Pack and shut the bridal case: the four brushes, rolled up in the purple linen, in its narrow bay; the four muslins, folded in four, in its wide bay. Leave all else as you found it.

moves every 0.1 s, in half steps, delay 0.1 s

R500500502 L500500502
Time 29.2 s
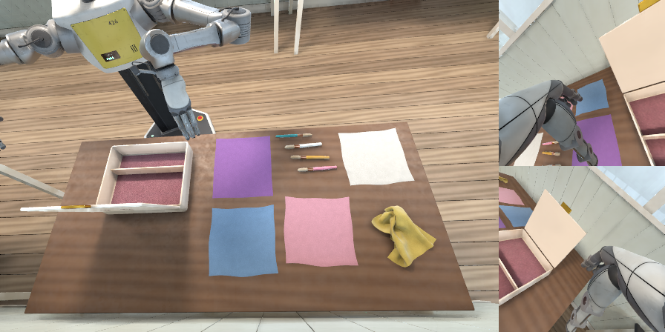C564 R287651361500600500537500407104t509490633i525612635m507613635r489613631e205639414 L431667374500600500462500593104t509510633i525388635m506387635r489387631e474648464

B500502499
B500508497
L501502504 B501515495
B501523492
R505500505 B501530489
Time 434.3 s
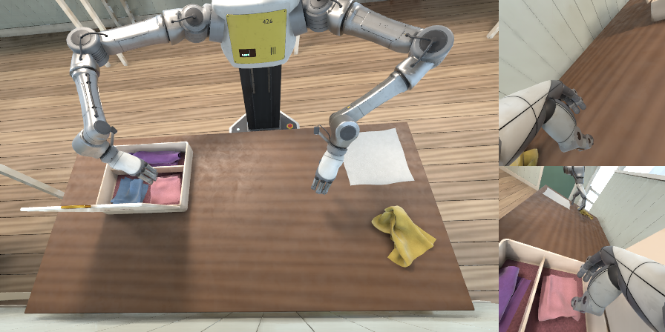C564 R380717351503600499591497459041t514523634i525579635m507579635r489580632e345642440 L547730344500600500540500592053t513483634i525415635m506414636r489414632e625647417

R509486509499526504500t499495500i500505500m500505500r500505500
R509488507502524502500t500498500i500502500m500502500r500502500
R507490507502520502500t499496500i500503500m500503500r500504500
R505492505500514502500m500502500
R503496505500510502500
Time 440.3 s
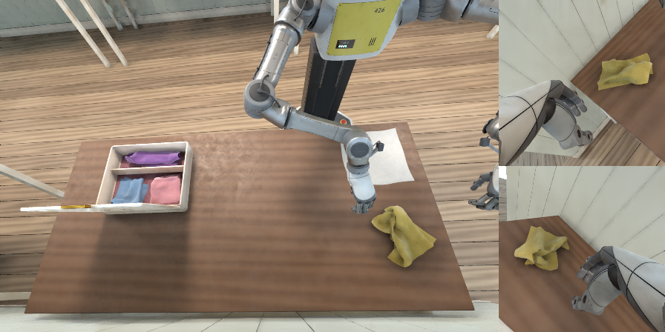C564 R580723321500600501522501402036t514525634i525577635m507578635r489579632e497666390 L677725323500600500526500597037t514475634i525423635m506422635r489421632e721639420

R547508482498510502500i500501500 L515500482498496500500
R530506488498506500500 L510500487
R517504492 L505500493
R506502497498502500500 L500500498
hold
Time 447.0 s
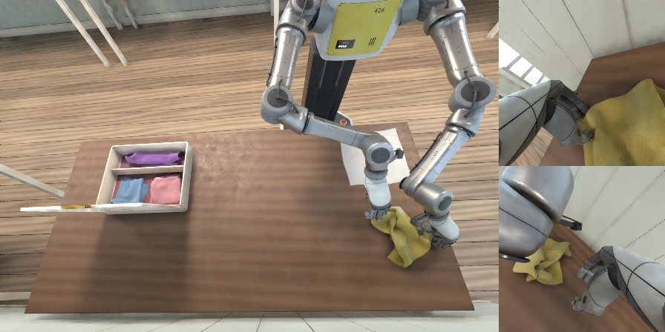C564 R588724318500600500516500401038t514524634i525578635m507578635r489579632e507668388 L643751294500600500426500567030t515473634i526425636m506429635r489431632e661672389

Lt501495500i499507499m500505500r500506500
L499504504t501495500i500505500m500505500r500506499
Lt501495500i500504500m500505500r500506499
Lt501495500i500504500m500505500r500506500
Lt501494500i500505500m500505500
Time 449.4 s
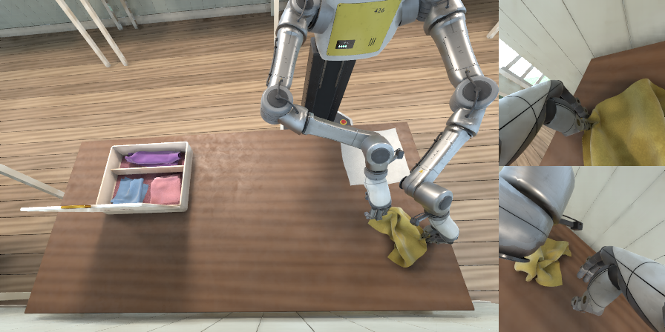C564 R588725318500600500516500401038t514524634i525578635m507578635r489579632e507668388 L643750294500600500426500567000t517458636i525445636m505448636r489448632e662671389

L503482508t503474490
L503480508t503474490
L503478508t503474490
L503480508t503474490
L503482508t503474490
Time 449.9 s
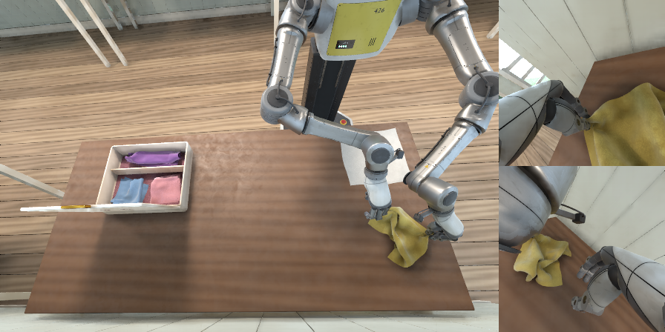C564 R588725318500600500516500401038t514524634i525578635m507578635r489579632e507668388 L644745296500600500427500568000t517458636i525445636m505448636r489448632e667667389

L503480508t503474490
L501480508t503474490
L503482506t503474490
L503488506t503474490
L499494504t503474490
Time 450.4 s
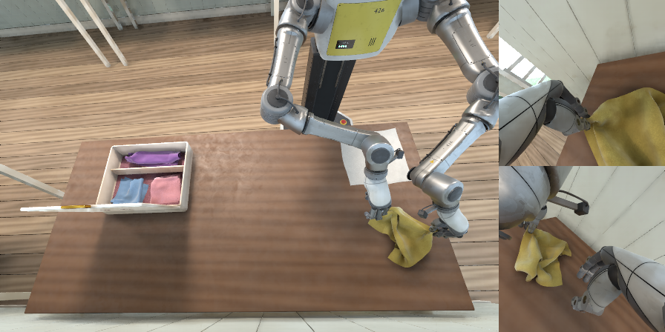C564 R588725318500600500516500401038t514524634i525578635m507578635r489579632e507668388 L645740297500600500427500568000t517458636i525445636m505448636r489448632e670664389

L500498502t503474490
Lt503474490
Lt503474490
Lt503474490
Lt503474489
L501500504t503474489
L505498509t503474490
L511496512t503474490
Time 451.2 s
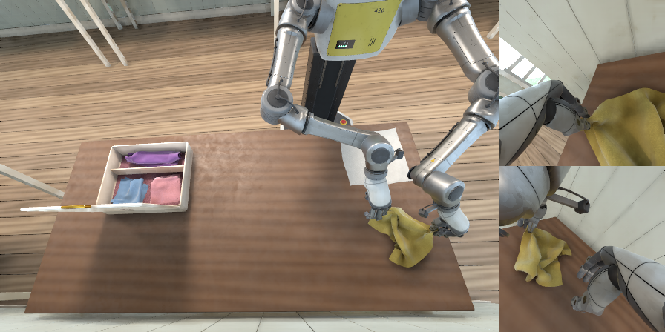C564 R588725318500600500516500401038t514524634i525578635m507578635r489579632e507668388 L645739298500600500427499568000t517458635i525445636m505448636r489448632e672663390

L516494516t503474490
L519492521t503474490e527484506
L523490523t503474490
L525490526t503474490
L524492528t503474490
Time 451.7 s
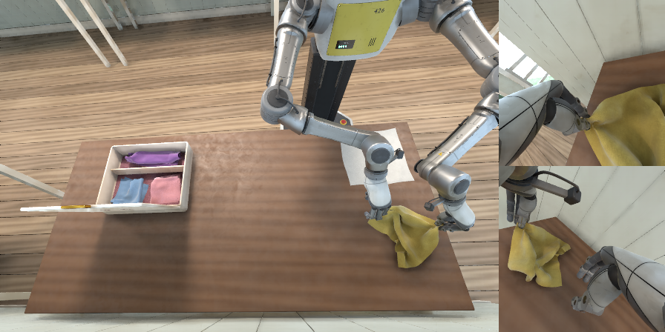C564 R588725318500600500516500401038t514524634i525578635m507578635r489579632e507668388 L651737303500600500427500568000t517458636i525445636m505448636r489448632e681659392

L524492530502502500500t503474489
L522492531t503474489
L520492533t503474490
L515494534t503474490
L513496536500502500500t503474490
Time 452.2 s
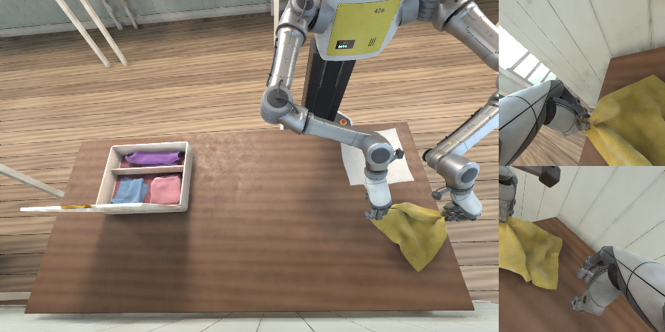C564 R588725318500600500516500401038t514524634i525578635m507578635r489579632e507668388 L656735311500600500427499569000t517458636i525445636m505448636r489448632e690657395

L511496538t503474490e530486516
L509496538502502500500t503474490
L507498537502504500500t503474489
L505500537t503474489
L505498537500502500500t503474489
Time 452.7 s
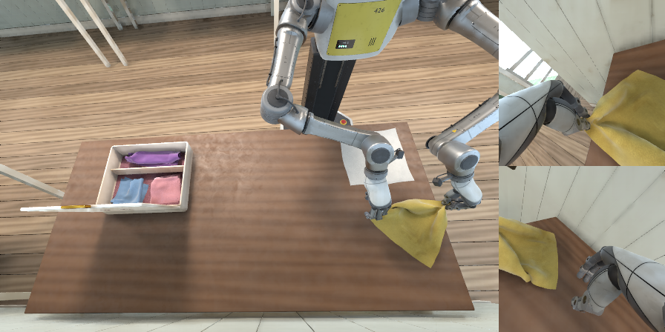C564 R588725318500600500516500401038t514524634i525578635m507578635r489579632e507668388 L659734321500600500429500571000t517458635i525445636m505448636r489448632e700654401

L505498539t503474490
L505500539502504500500t503474490
L505500539t503474490e520488515
L505500537t503474490
L502498531500502500500t503474490
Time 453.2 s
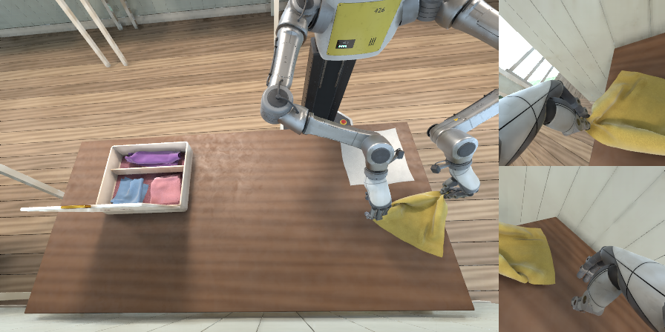C564 R588724318500600500516500401038t514524634i525578635m507578635r489579632e507668388 L660733331500600501431499572000t517458636i525445636m505448636r489448632e706652405

L503500525t503474490
L501500518t503474489
L500500512t503474489
Lt503474489
Lt503474490
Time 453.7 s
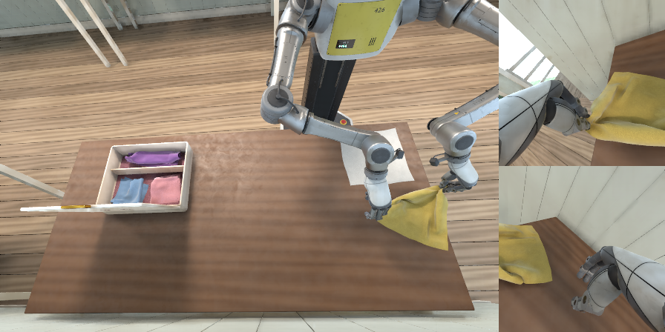C564 R588725318500600500516500401038t514524634i525578635m507578635r489579632e507668388 L661733335500600501431499573000t517458635i525445636m505448636r489448632e709651407

Lt503474490
L500500502500502500500t503474490
Lt503474490
Lt503474490
L500502502t503474489
L498506502t503474489
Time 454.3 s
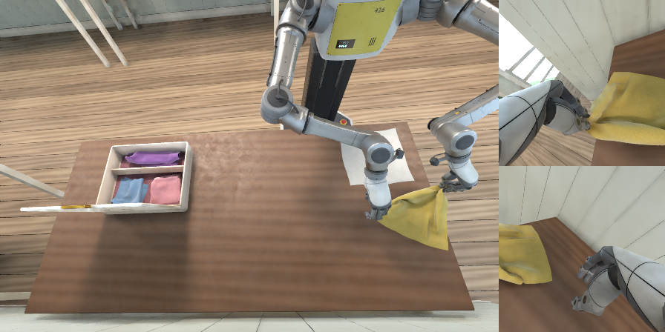C564 R588725318500600500516500401038t514524634i525578635m507578635r489579632e507668388 L661733335500600501432499573000t517457636i525445636m505448636r489448632e709651407

L494510501t503474489
L488516500500504500500t503474490
L484524502500506500500t503474490
L482528501500506500500t503474490
L480530501500506502500t503474490
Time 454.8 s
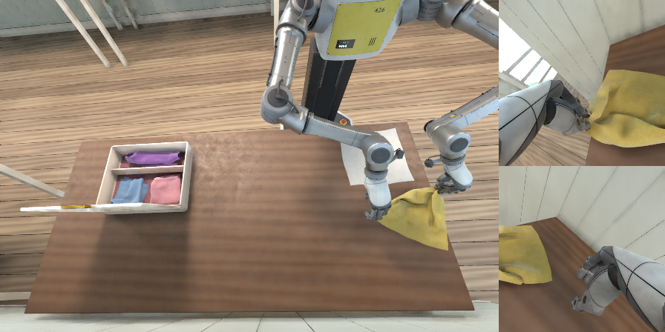C564 R588725318500600500516500401038t514524634i525578635m507578635r489579632e507668388 L658738335500600501435499576000t517457636i525445636m505448636r489448632e707655406

L481530503498506502500t503474490
L481530503498506500500t503474490e485516490
L481530503500508500500t503474489
L484528502500508500500t503474489
L490522503t503474489
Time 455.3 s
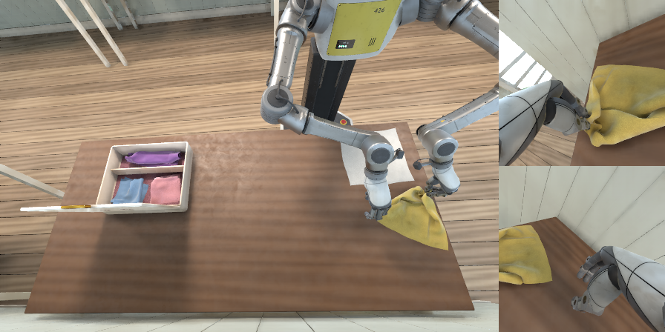C564 R588725318500600500516500401038t514524634i525578635m507578635r489579632e507668388 L653746335499600501440499580000t517457635i525445636m505448636r489448632e704660404

L494514503500502500500t503475490
Lt502481492i498509496m501504497r500498500
L500498502t501489496i499504498m501500498r500497500
Lt500499499i500497500m501494500r500493500
L502498502t500498500i499500500m500497500r500496500
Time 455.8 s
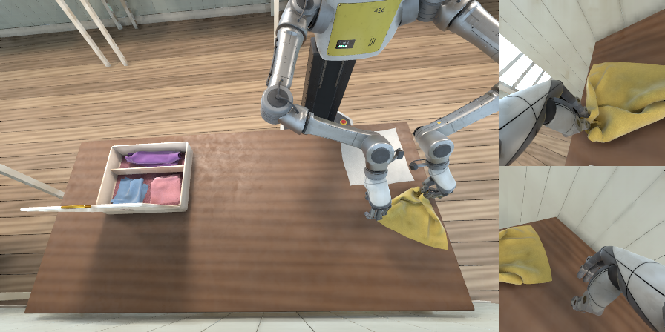C564 R588725318500600500516500401038t514524634i525578635m507578635r489579632e507668388 L652748336499600501440499580000t517457635i526444636m506446635r489446632e703661404

L502498502t500501499i499497499m500494500r500495500
L502498502t500500499i499499499m500497499r500498500
L502494500498502500500t500504499i499495499m500495500r500496500
L502490500500504500500t500502499i500497499m500499500r500498500
L504482501500506500500t499505500i500496500m500497500r500496500
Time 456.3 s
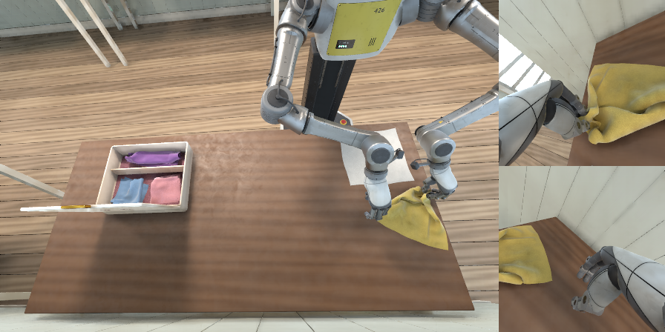C564 R588725318500600500516500401038t514524634i525578635m507578635r489579632e507668388 L653746336499600501442499581005t517460634i524439635m506439635r489439631e705660404

L508474499500508500500t500503501r500497500
L512466498500510500500t499506501i500495501m500495500r500494500
L517460496500514500500t500502500i500498500m500497500r500497500
Re500500500 L525460493500520500500t499505499i500495500m500495500r500495500e526464520
L532466488500526500500t500501500i500499500m500499500r500499500e531464523
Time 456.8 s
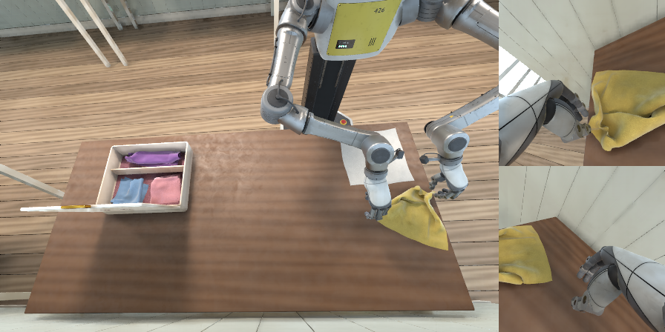C564 R588725318500600500516500401038t514524634i525578635m507578635r489579632e507668388 L657737334500600501452499588015t516465634i524434635m506434635r489433631e710653408

L538474485500528502500t499504500i500496500m500496500r500496500e532472529
L543478482500530502500
L545484482500532500500t499505500i500495500m500494500r500494500
L545486482500532500500t500501500i500499500m500499500r500499500
L545488482500532500500t499504500i500496500m500496500r500496500
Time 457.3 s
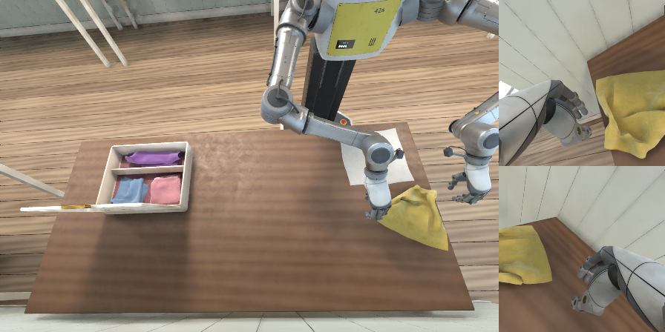C564 R588725318500600500516500401038t514524634i525578635m507578635r489579632e507668387 L669731329500600502480499598026t515470634i524429635m506428635r489428631e718646416

L543488482498532502500t500502500i500498500m500499500r500499500
L543488482498530502500t499505500i500495500m500495500r500495500
L541488483500528500500t500501500i500499500m500499500r500499500
L534490485500524500500t499504500i500496500m500496500r500496500
L528492488498520500500t500502500i500499500m500499500r500499500e498482500
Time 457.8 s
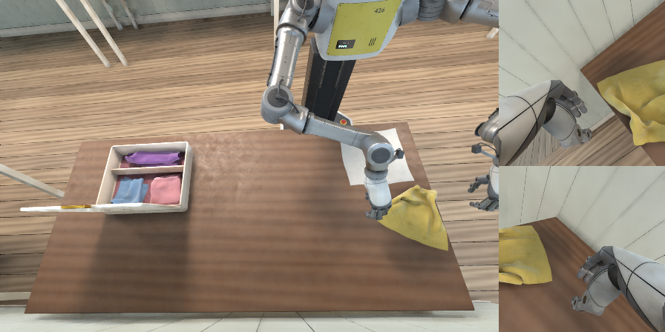C564 R588725318500600500516500401038t514524634i525578635m507578635r489579632e507668387 L680728323500600501508499600033t515474634i524425635m506425635r489424632e721642420

L519494493498514500500t499505500i500495500m500495500r500495500
L510496497500508500500t499507500i500493500m500493500r500493500
L504498501t499508500i500491500m500491500r500491500
Lm500494500r500494500
L500500502
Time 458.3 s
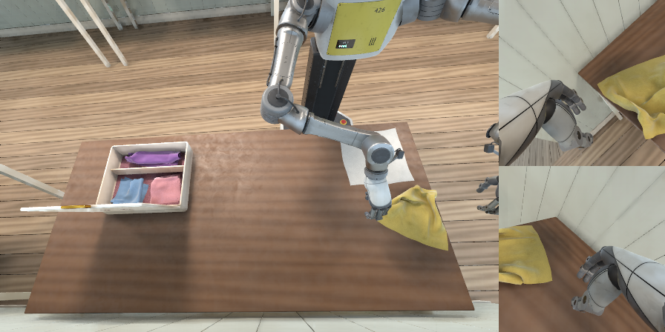C564 R589725318500600500516500401038t514524634i525578635m507578635r489579632e507668388 L683727322500600501515499599052t513483634i524415635m506415635r489414632e721639420

hold
hold
R502502502500504500500
R508504501500508500500t500499500i500501500m500501500r500501500
R516508500500514500500
R524510499500520500500t500498500i500502500m500502500r500502500
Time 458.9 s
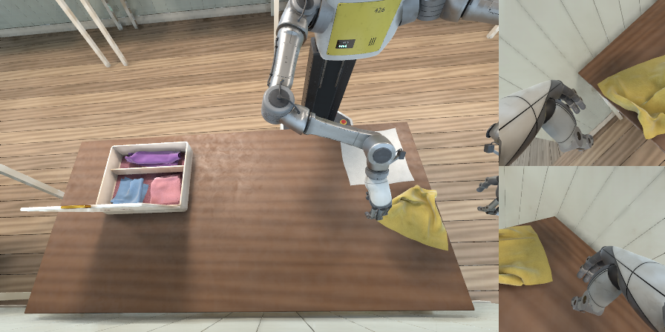C564 R590725317500600500512500401039t514523634i525578635m507578635r489579632e510669387 L683727322500600501515499599053t513484634i524414635m506414635r489414632e721639420

R533514498500526500500t500498500i500502500m500502500r500502500
R535514499500530500500
R536516499500532500500t500497500i500503500m500503500r500503500
R537518497500532500500t500498500i500501500m500501500r500501500
R537520497500530500500t499497500i500503500m500503500r500503500
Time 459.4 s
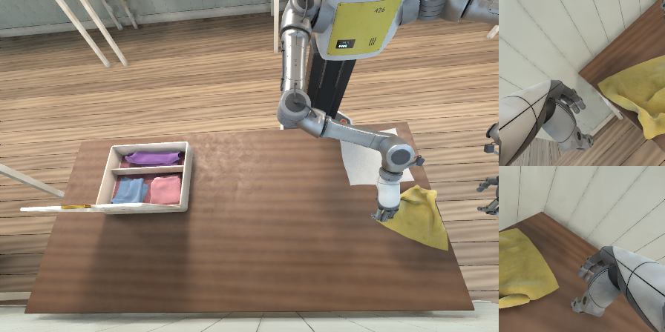C564 R599729317500600501485501401045t514520634i525582635m507582635r489582632e526673386 L683727322500600501515499599053t513484634i524414635m506414635r489414632e721639420

R535524499498530500500t500499500i500501500m500501500r500501500
R531530498498532500500t500497500i500503500m500503500r500503500
R529534498500532500500t500499500i500501500m500501500r500501500
R525532497500528502500t500497500i500502500m500502500r500502500
R520528499498522502500
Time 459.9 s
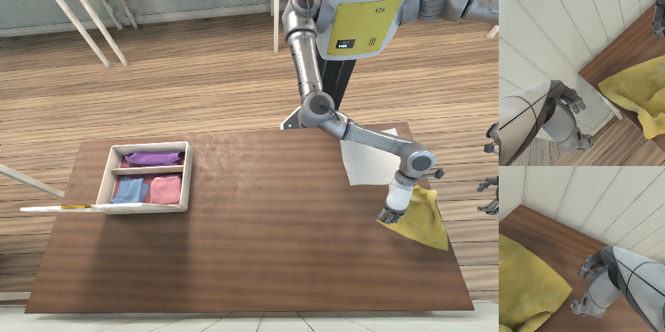C564 R607736315501600502459502409051t513518634i525584635m507584635r489585632e542678387 L683727322500600501515499599053t513484634i524414635m506414635r489414632e721639420

R514520500498514500500
R506514501498508500500
R502506500498504500500
hold
R500500502500500500500
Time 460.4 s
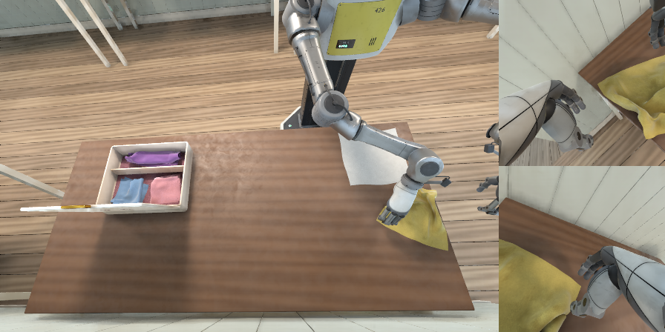C564 R611741315501600501447501415053t513516634i525585635m507585635r489586632e553680390 L683727322500600501515499599053t513484634i524414635m506414635r489414632e721639420

hold
hold
L496500499
R496500501500498500500e499494496 L491502495500502500500
R496502501500496500500 L486504486500504500500
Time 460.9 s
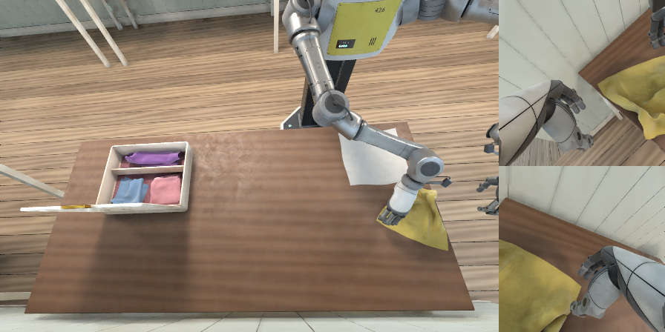C564 R611741315501600501448501415053t513516634i525585635m507585635r489586632e553680390 L683727322500600501515499599053t513484634i524414635m506414635r489414632e721639420

L481504479500506500500
R496504501500496500500 L476504472498508500500
L470506468498510500500
R498502500500496500500 L467508463500510500500
R498502500 L467508461500510500500
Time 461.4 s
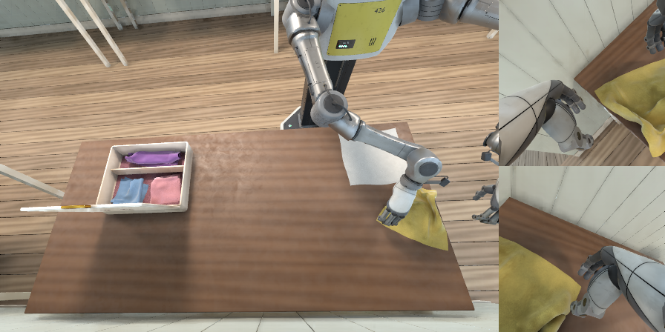C564 R611741314500600501451501413053t513516634i525585635m507585635r489586632e551679389 L676729313499600501523499597053t513484634i524414635m506414635r489414632e713641411

R496502501498496500500 L467508463498510498500e455508459
R496502501 L466510465498510498500e455508463
R498502502500496500500 L466512465498508500500e455516463
R500504502 L466514465498508500500
R498504502500496500500 L466516467500508500500
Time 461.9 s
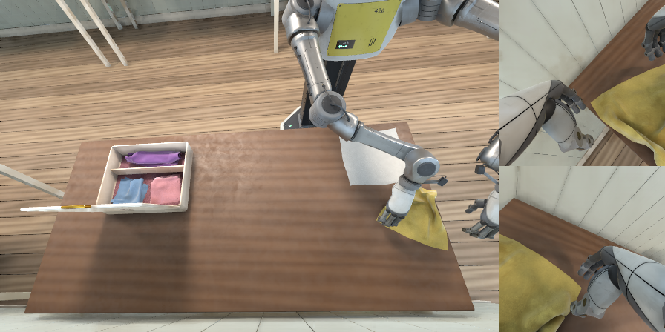C564 R611742314500600501454501411053t513516634i525585635m507585635r489586632e550680389 L667733302500600501532499595053t513484634i524414635m506414635r489414632e701644402

R498504502500496498500 L466518467500508500500
R498504502500496498500 L466520469498508498500
R498504502500496500500 L466522469498506498500
R496504501 L467526473498506500500
R496506499500498500500 L471528476498506500500
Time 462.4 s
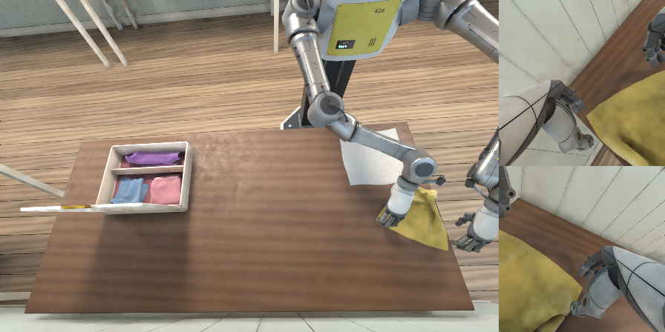C564 R610743314500600501457501410053t513516634i525585635m507585635r489586632e549680389 L658739294500600501539499592053t513484634i524414635m506414635r489414632e689654395

R498508502500496500500 L482530485
R498506502 L491528493
R498504502 L496520499
R498504502500498500500 L496512501
hold
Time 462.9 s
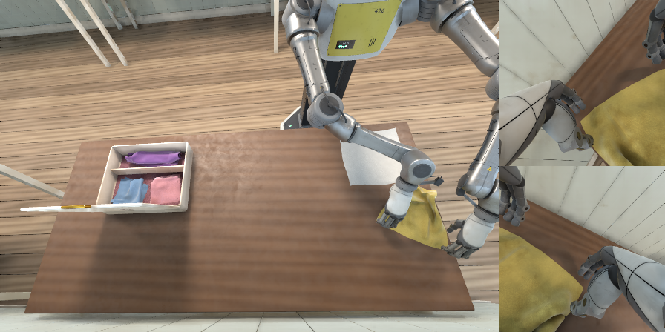C564 R610745314500600501459501409053t513516634i525585635m507585635r489586632e548681389 L656745291500600501540499592053t513484634i524414635m506414635r489414632e683661393

R498502502 L498502502500500500500
hold
hold
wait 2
L497498504
hold
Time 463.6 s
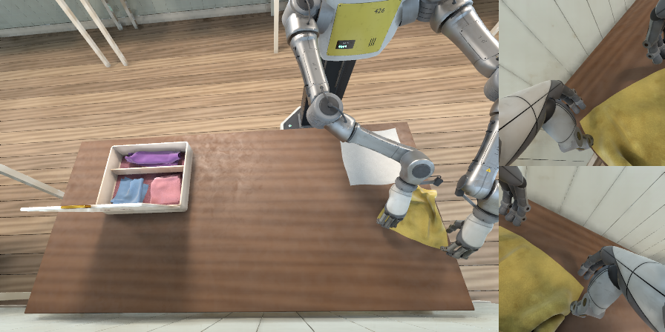C564 R610745314500600501459501409053t513516634i525585635m507585635r489586632e548681389 L655745291500600501540499592053t513484634i524414635m506414635r489414632e683662393

L499498504
hold
hold
hold
R500506502 L498504502
R500512502 L497512504
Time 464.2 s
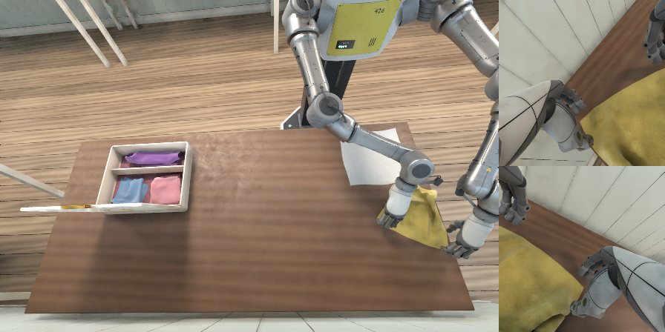C564 R610745314500600501459501409053t513516634i525585635m507585635r489586632e548682389 L655745291500600501540499592053t513484634i524414635m506414635r489414632e683662393

R500518502498500500500 L497518504
R500520502 L499520504
R499518504 L499518504
R500514502 L498514502
R500508502 L498508502
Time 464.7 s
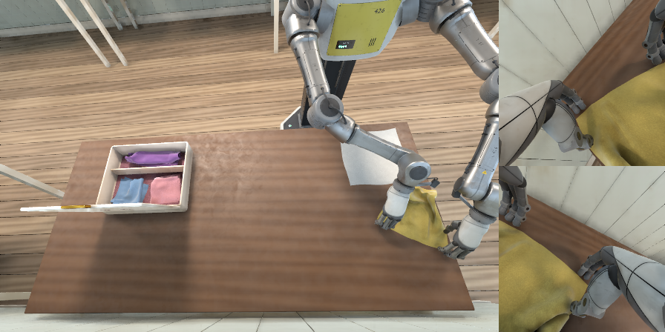C564 R610750314500600500459500409053t513516634i525585635m507585635r489586632e549684390 L655750291500600501540499592053t513484634i524414635m506414635r489414632e681665393

hold
hold
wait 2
R498502502
L499502504
R500504502
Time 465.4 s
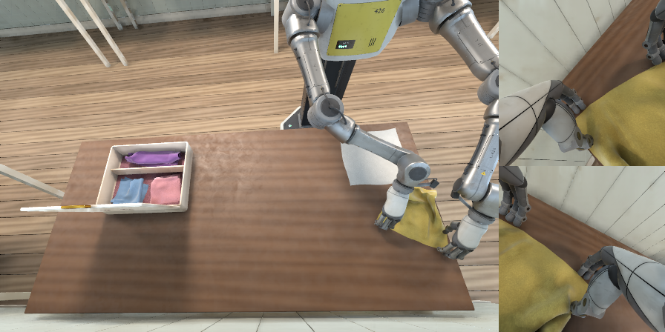C564 R610751314500600500459500409053t513516634i525585635m507585635r489586632e550684391 L655751291500600501540499592053t513484634i524414635m506414635r489414632e681666393

R500504502
R500504502
L498500502
hold
R498502502
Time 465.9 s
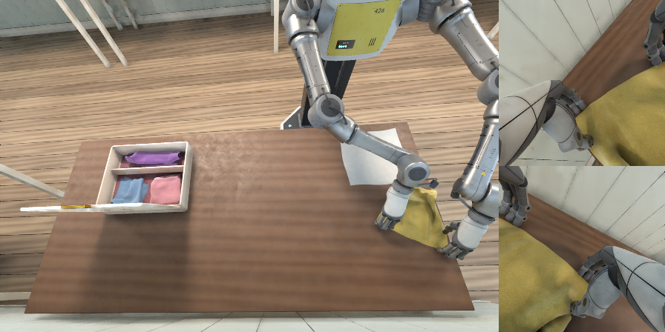C564 R610751314500600500459500409053t513516634i525585635m507585635r489586632e550685391 L655751291500600501540499592053t513484634i524414635m506414635r489414632e681666393

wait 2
Rt501504500i500497500m500497500r500496500 Lt501495500i500503500m500503500r500504500
Rt501506500i500495500m500495500r500494500 Lt501493500i500505500m500505500r500505500
R498504502 Lr500505500
Rt501505500i500495500m500495500r500494500 Lt501496500i500504500m500505500r500505500
Rt501504500i500495500m500495500r500494500 Lt501496500i500504500m500505500r500505500
